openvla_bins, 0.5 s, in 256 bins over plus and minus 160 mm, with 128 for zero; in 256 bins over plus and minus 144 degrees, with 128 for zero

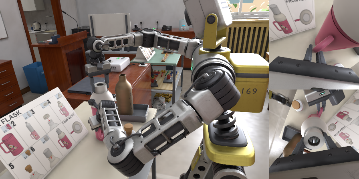R -167 -11 990, 3 90 44, -87 24 -44, 60. L -173 185 975, -30 54 79, 82 -27 50, 14. Base. Camera 1441, -6 -91 -40

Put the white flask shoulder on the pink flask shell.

126 129 132 125 129 127 115 128 128 128 128 128 128 0 128 128 128
